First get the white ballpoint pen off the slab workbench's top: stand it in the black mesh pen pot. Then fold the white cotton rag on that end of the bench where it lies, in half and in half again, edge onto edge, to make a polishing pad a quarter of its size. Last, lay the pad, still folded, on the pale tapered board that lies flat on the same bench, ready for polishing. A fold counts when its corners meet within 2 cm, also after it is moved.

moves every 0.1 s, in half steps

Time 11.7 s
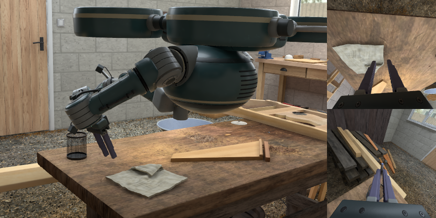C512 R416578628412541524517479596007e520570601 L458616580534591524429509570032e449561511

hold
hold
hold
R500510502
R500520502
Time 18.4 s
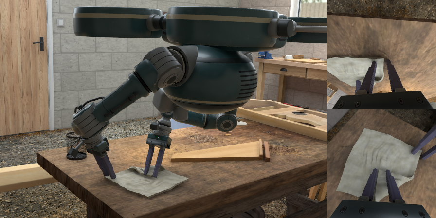C512 R493633581479588458410500545021e561586612 L458635580534591524429509570024e453568514

hold
hold
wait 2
L500502500
hold
hold
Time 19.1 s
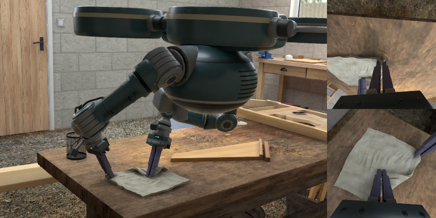C512 R493633581479588458410500545004e561586612 L459635580535591524429509570003e453568514

R501492504500496500500 L500498500500502502500
R504482509500488502500 L502492498
R504470518499478504500 L503484495500504500500
R504464522495468505500 L505478493500506500500
R506462529493456507500 L507474493
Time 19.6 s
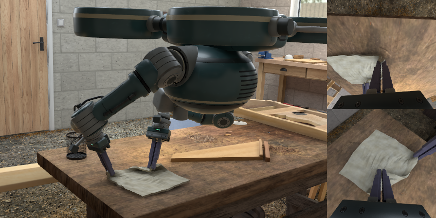C512 R494627585484587452404497527003e559584617 L459631579535591522431508572003e452567513

R509464533494446509500 L510472490500504500500
R509470535494440511500 L515470485502502500500
R509476535492438512500 L518468478506502501500
R511482533492440512500 L525466471513502504500
R513484526494440511500e469470527 L530464465517502505500
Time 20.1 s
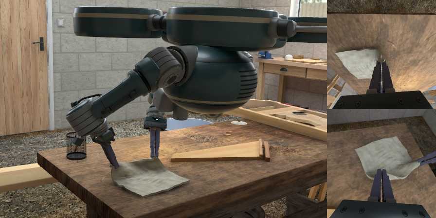C512 R497620595504582443404486474003e550577626 L464622573533590528432502574003e451564503

R523488512494442511500e476470525 L536466456522504506500
R532490496496448511500e492476522 L540472453526504507500
R545492472496454509500e507488515 L543484452528504507500
R557496458495458507500e517494513 L543494452528504507500
R561506449495464507500e522500508 L543506452528504507500
